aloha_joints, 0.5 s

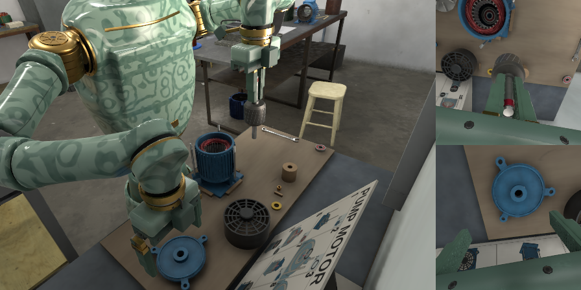R joints 81 52 -68 91 120 -121 73, 532 -327 124, -1 -1 -100, -8 100 -1, 110. L joints 115 10 -88 84 145 -119 110, 485 -1 275, 0 0 -100, 8 100 0, 11. Torso joints 283. Base. Camera 802 -494 553, -54 60 -58, 77 64 -5
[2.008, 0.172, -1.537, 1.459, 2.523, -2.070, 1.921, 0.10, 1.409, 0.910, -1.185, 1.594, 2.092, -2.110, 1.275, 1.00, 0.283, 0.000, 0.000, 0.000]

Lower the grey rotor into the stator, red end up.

[2.129, 0.049, -1.536, 1.544, 2.620, -1.998, 2.092, 0.00, 1.405, 0.908, -1.185, 1.592, 2.087, -2.107, 1.272, 1.00, 0.285, 0.000, 0.000, 0.000]
